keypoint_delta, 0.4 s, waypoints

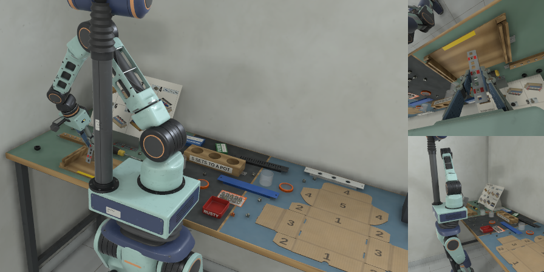R -370 845 1513, 31 89 33, -80 5 60, 26. Base. Camera 962, 4 45 89, 100 -9 0

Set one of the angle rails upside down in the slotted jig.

R515488580407525408446523374 B500500500
